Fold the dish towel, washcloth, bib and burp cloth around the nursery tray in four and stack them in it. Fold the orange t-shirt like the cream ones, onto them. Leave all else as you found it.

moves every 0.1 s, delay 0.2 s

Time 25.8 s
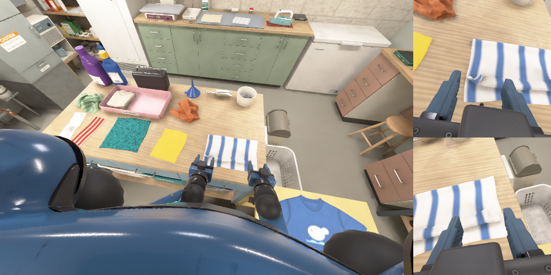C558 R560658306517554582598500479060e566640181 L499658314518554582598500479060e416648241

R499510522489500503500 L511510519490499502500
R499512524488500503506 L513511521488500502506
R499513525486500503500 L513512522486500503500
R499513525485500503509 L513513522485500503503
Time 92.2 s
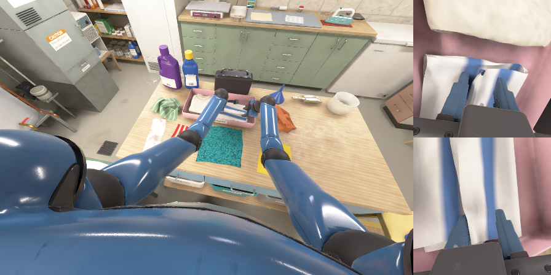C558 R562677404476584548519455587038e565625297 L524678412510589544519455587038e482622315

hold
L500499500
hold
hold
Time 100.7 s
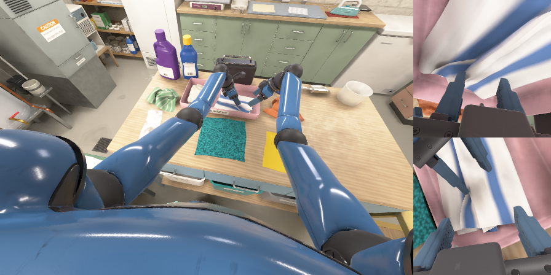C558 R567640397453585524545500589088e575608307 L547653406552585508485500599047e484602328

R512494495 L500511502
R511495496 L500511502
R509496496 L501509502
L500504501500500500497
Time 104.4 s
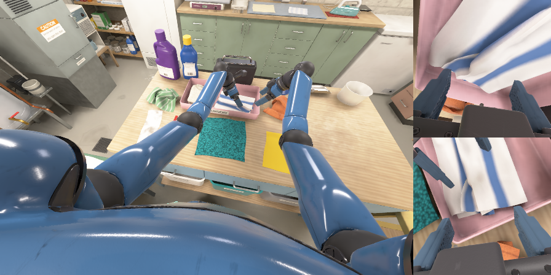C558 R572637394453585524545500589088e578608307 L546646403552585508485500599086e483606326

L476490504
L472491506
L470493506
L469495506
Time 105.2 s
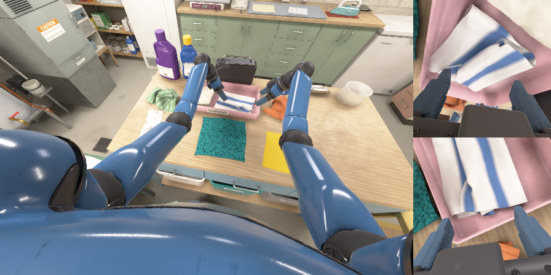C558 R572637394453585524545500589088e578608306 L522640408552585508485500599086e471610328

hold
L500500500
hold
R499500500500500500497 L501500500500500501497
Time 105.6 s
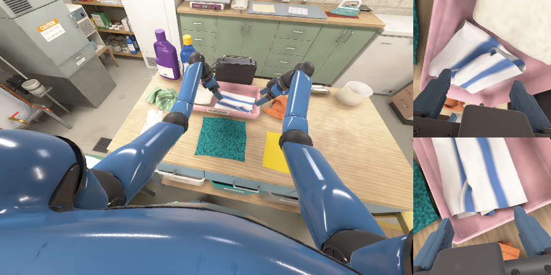C558 R572637394453585524545500589088e578608306 L519640409552585508485500599086e469610329

R494501502501499499500 L502500500501502502500
R489501503503497498500 L504500500503504503500
R485502504504496497500 L505501500505505503500
R483503505505496496490 L506501500506505504500
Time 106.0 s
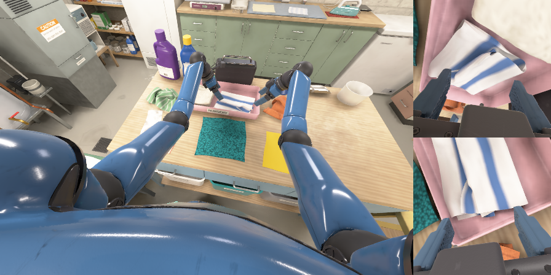C558 R569638395454586525542496591085e576609306 L520640409549587509489496599083e470609329

R482504506505495496500 L506502500507506505490
R482506506506494496493 L506504500507507505485
R484506506506494495500 L505505501507508506500
R484506506506494495494 L506506501508508506493
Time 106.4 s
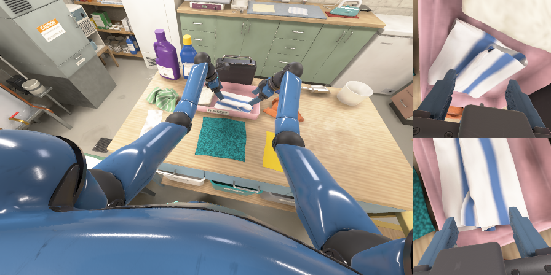C558 R562640398457586528535488593068e571611306 L522641409545589512498487599068e473610328

R486507505507494495500 L505506501508508506500
R489509504507494495494 L503507501508508506495
R493509503506494496500 L502506502508507506500
R497509502505495496500 L501507502506506505500
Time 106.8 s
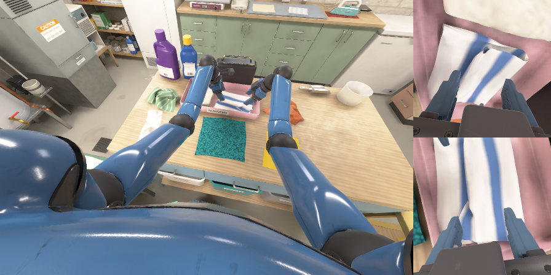C558 R556644400462586533524475594056e567614305 L525645410537591519514474596056e476611326

R499510501 L501509501504504503500
R499510501 L500510501
R500511501501500500500 L500511501
R500511501 L500511501
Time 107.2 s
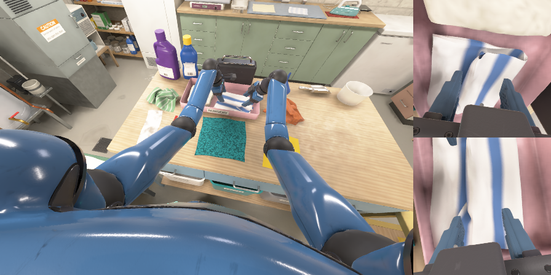C558 R555648401463586535520471594056e566616304 L525649411535591522520470593056e477613325

R501511500 L500511500
R501511500 L500510500
R500510500 L500510500
R500507501 L500509500
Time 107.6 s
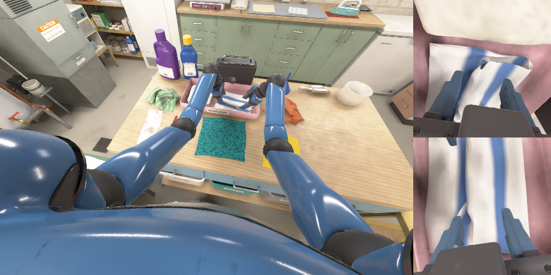C558 R555653401463586535520470593056e566618303 L525653411535591522520470593056e477613324

R500504500
hold
hold
R500499500 L500500499
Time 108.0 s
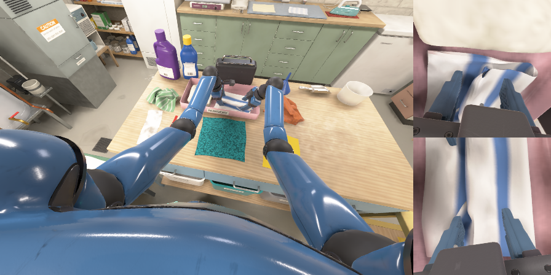C558 R555655401463586535520470593056e566618303 L525656411535591522519470593056e477614324

R500499500500500500490 L500500499500500500490
R499500499 L500500499
R499501498500500500479 L500501498499500500479
R500502498499500500500 L499502498
R500502499498500500481 L499502499498500501484
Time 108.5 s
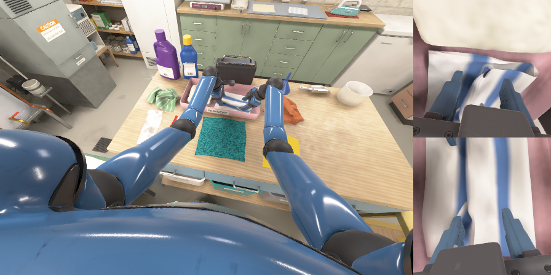C558 R555655401463586535520470593043e566618302 L525656410535591521519471594040e477614324

R500502500497500501500 L500502500497500501500
R500501500497500501489 L501501500498500500489
R500502500497500500500 L500501500498500500500
R500501500498500500494 L499502500497500501493
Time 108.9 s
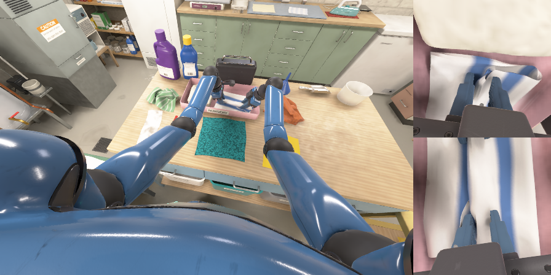C558 R555656401462587532520474595013e566616304 L525657410534592518520474595013e477612325

R500500500498500501493 L499501500497500501493
R500501499497500501500 L500501499
L500502499499500500500
hold
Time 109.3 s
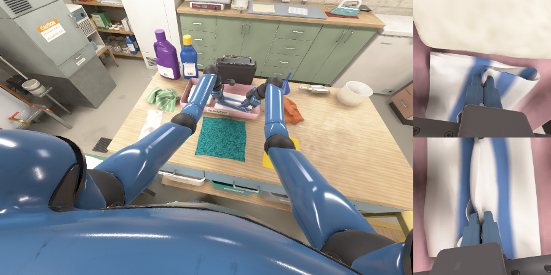C558 R555657401461588528520478595008e567614306 L525658411533593515520477595005e477609327

L500501500499500500490
R500500500
hold
hold
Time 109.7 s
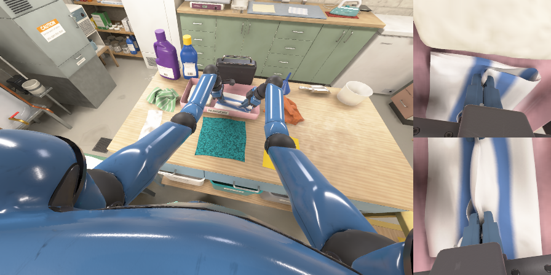C558 R555657401461588528520478596008e567613306 L525658411534593514520478596005e477608327

hold
hold
R500495501502500499500 L500497501502500500500
R500490502503500499500 L500492502503500500500
R500488503504500499500 L500488502504500500500
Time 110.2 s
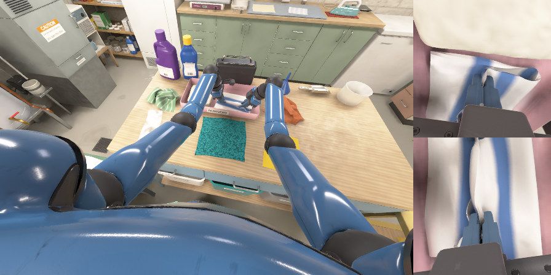C558 R555656401462588530520476595008e566614305 L525657411534593516520477595004e477609327

R501486503504500499500 L501485503505500499500
R501483504505500499500 L501483504505500499500
R501482505506500499500 L501481505505500499500
R501482505506500499500 L502481506506500498500
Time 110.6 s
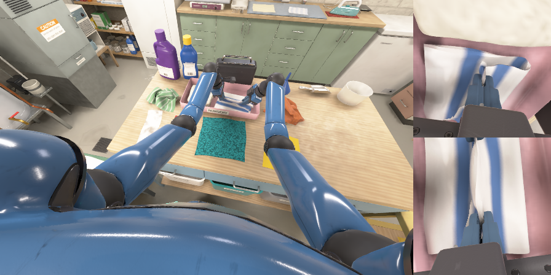C558 R556650403463586535520471594008e566615305 L525651412534591522519471594004e477611326

R502481506506500499500 L502481506506500498500
R502481506506500499500 L501481506506500499500
R502481507506500499500 L502481507507500499500
R501481507506500499500 L502482507507500499500
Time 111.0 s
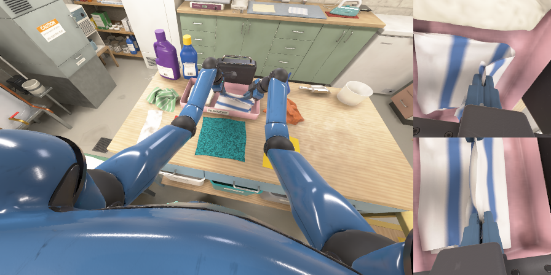C558 R556642405464583543519462590008e566616304 L526643415536588530519462591004e477612325

R502482508507500498500 L502483507506500499500
R502484508506500498500 L502484508506500498500
R501486507505500499500 L502485508506500498500
R501488506505500499500 L501487507505500499500
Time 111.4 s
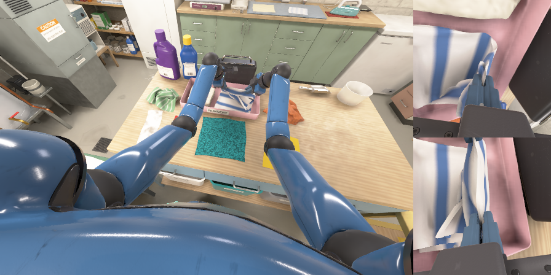C558 R557634409466580550518453586008e566615305 L527635418538584538518453586004e477612325

R501490505504500499500 L501489505504500499500
R501494503 L501494503
R500497501501500500500 L500498501501500500500
R500499500
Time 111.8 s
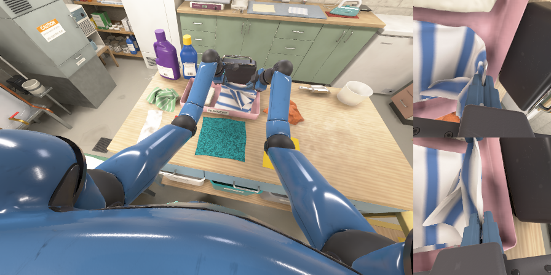C558 R557630411467577555517448584008e566614306 L527631421539581543517448584004e478611326

L500500499
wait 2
R500500499
hold
R500499499
hold
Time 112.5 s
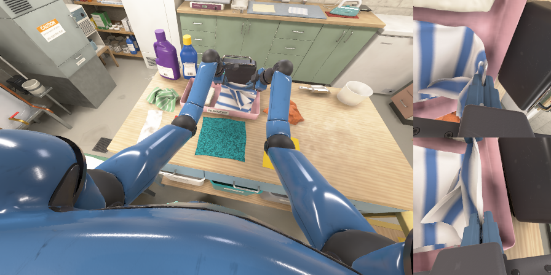C558 R558630411467577555518448583008e566614305 L527631421539581543517448584004e478611325

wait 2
R500498500 L500498500
R500494500e500494500 L500493500e500493500
R500488499e500487500 L500487500e500487500
R499482499e500482500 L500481499e500481500
R499477499e500479500 L500477499e500479500
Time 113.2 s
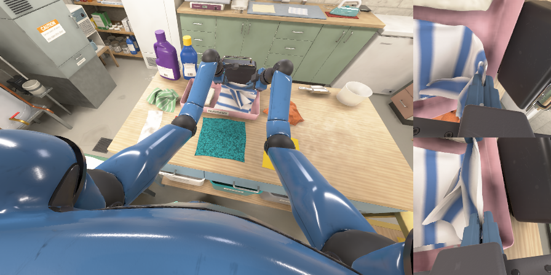C558 R558630411467577555517448583008e566615305 L527631421539581543517448584004e478612325

R500472499e501477502 L500473499e500477501
R500475499e501478501 L500475499e500478501
R500477500e500478501 L500477500e500478501
R500479500e500479500 L500479500e500479500
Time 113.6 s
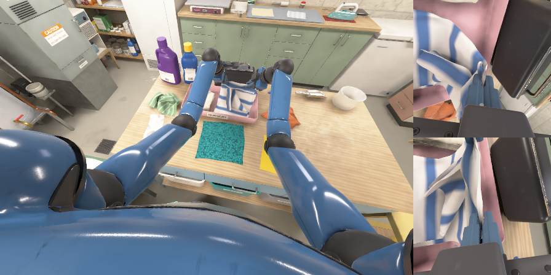C558 R557628411467577555517448583008e566614306 L527629421539581543517448584004e478611326

R500479500e500479500 L499479500e500479500
R500479500e500479500 L499480500e500479500
R500478500e500479500 L500478499e500479500
R500479499e500479500 L500479499e500479500
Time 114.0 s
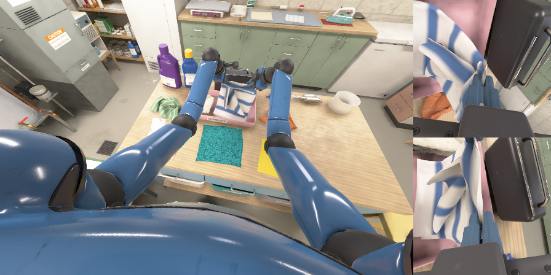C558 R557628411467577555517448583008e566615306 L527629421539582543517448584004e478612326

R500478499e500479500 L500478500e500478500
R500479500e500479500 L500479500e500479500
R500479500e500479500 L500478500e500479500
R500480500e500480500 L500480499e500480500
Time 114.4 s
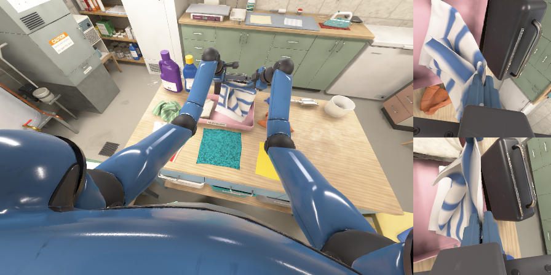C558 R557628411467577555518448583008e566614306 L527629421539581543517448583004e478611326

R500483499e500481499 L500483499e500481499
R500489499e500486499 L500489499e499486499
hold
hold
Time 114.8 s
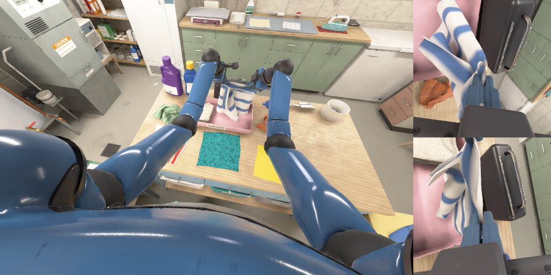C558 R558630411467577555517448583008e566614305 L527631421539581543517448583004e478611325

R500499500
hold
hold
hold
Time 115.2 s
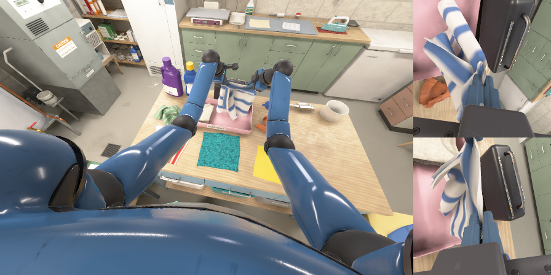C558 R558630411467577555518448583008e566614305 L527631420539581543517448584004e477611325

hold
R499493497501500500500 L499493497501500500500
R498487494502500500500 L498487494502500500500
R498484491503500500500 L498483491503501499500
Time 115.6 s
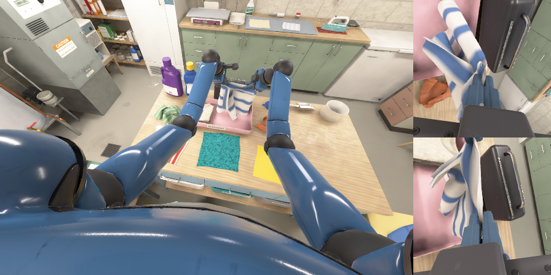C558 R557629411467577555518447583008e566615305 L527630420539581543517447583004e477612325

R498482489503500499500 L498481489503501499500
R497481488504500499500 L497481488504500499500
R496483487504500499500 L497482487504500499500
R496488485503500499500 L497488485503500499500
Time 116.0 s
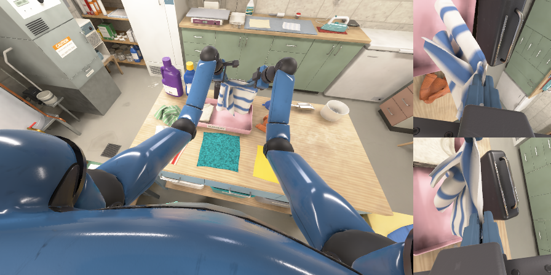C558 R556621406468574559517443580008e566618303 L526622416540578547517443580004e477615323

R496493483503500500500 L497492484503500500500
R496498482503500500500 L496497482503500500500
R496499480 L495498480
R495499478501500500500 L495499478502500499500
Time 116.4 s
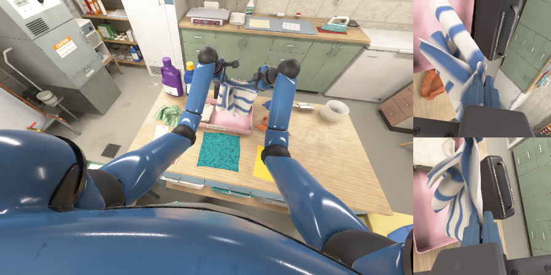C558 R555618399469571563517439577008e564624298 L524618408541576551517439577004e476621318

R494499478502500499500 L495499477
R494500477 L494500476501501500500
R494500476501499500500 L494500476502501500500
R494500475502499500500 L495500475
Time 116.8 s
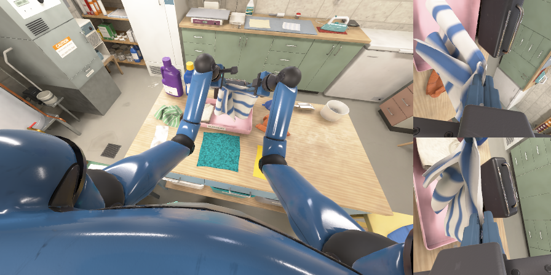C558 R553618389470570565516437576007e563630292 L522618398542574553516437576004e475628312

R494500475502500500500 L495500475501500500500
R494500475501500500500 L494500475502500500500
R494500475501500500500 L493500474
R494500475501500499500 L494500475501500499500
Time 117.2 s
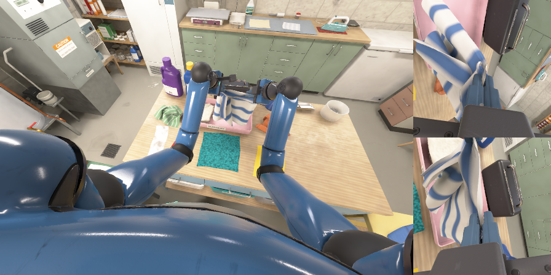C558 R550618376470568567516434574007e562637285 L519618386542572555516434574004e473635305

R494501476501500499500 L495501476501500499500
R494501478501500500500 L495501478501500500500
R495500480501500500500 L495501479501500500500
R496500482501499500500 L496501481501500500500
